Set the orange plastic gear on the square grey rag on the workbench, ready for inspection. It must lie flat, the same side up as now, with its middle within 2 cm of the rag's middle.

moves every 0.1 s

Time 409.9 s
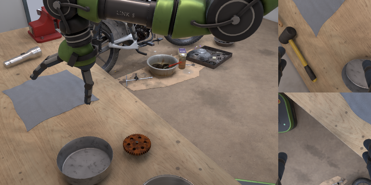C536 R476606484500600500401500516126t500425646i512574647m488574647e540519486 L448605400453588507587548486126t500575645i512426647m488426647e545549385

R505498500 L502499500t500499500i500501500m500501500
R505498501 L503498500501499500500t500491500i500509500m500509500
R504498504500501500500 L504497499502496501500t500488500i500512500m500512500
R504498508e501499505 L507493498504492502500t500489500i500511500m500511500
R504498513500502501500e501502507 L512490497506487503500t500498500i500501500m500501500
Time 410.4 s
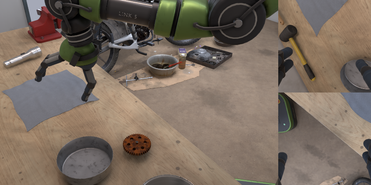C536 R476606486500600500401500517126t500425646i512574647m488574647e540518486 L449604400451587507587549492107t500563646i512439647m488439647e547550384

R505498516500503501500 L516486497508483503500t500489501i500508501m500508501
R505497518500504501500 L519484496509481504500t500498500i500502500m500502500
R505498519500504501500 L520482496510480504500t500489501i500509501m500509501
R504497520500504501500 L522482495511479503500t500501499i500500499m500500499
R505498520500504501500 L522481495511479503500t500495500i500504500m500504500
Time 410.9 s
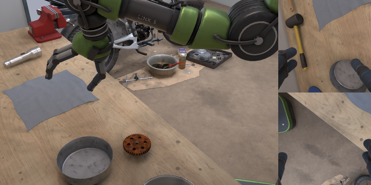C536 R476606494499600500402499522126t500425646i512574647m488574647e541520490 L456598398445584504582552523095t500556646i512444647m488444647e556557381

R504498520500504500500 L522481495511479503500t500504499i500498499m500498499
R505499520500504500500e497488512 L523480495511479502500
R505498520500504500500e497489512 L523479495511479502500
R506498519500504501500e501502511 L523478495511479501500
R506498520500504501500e502501511 L523477494511479501500i500499500m500499500
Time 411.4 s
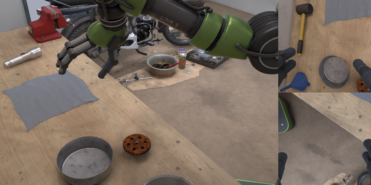C536 R476606502499600500404499527126t500425646i512574647m488574647e541518495 L465589396442582500569549554099t500559646i512443647m488443647e566563379

R506498519500504501500 L524476494511479501500
R506499520501504501500 L525476494511479500500
R506498520501504501500 L526475493512479500500
R506498519501504501500 L526475493512479499500
R507498519500504500500 L526476493512480499500
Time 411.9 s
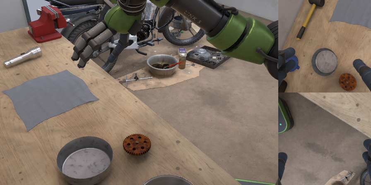C536 R477606510498600501406498533126t500425646i512574647m488574647e542520499 L475579393443582496549538579099t500559646i512442647m488442647e574567377

R507498519500504500500 L526475494512480499500
R506498519500503501500 L526475494512480499500
R507499519500504501500 L526475493512480499500
R507499519500504501500 L526475493512480498500
R507499519500504501500 L525475493513479498500
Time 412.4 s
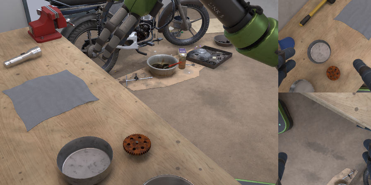C536 R478606518497600500407497538126t500425646i512574647m488574647e543519504 L485569390446584494524522595099t500559646i512442647m488442647e581569375

R507498519500504501500 L525475493513479498500
R508498519500504500500 L525475492512480499500
R508498517501503500500 L525476492512481499500
R507498516501503500500 L523479493511483499500
R506498513 L519482495509486499500
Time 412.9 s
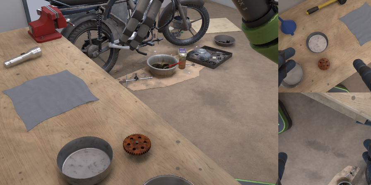C536 R480606525497600501409497542126t500425646i512574647m488574647e543517509 L494561388449586494500506600099t500559646i512442647m488442647e586570374

R506498509500502501500e502505505 L514487496506490499500
R505498505e503508503 L509492498504493499500
hold
hold
hold
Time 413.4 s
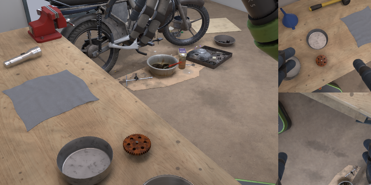C536 R480606528496600501410496544126t500425646i512574647m488574647e544518510 L497557387451587495489500599099t500559646i512442647m488442647e587571374

hold
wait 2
L502499499
L503499499
hold
L502499499
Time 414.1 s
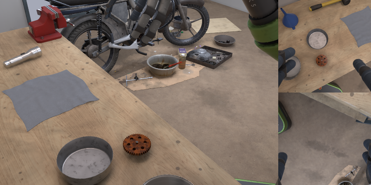C536 R481606528496600501410496544126t500425646i512574647m488574647e545520510 L498557387451587495489500599099t500559646i512442647m488442647e588571374

hold
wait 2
R503501499e496495501 L501502500
R503505499e496499501 L501506500e499507500
R503510499e497506501 L502511500e499512500
R504515499e499515500 L502516500e498517500
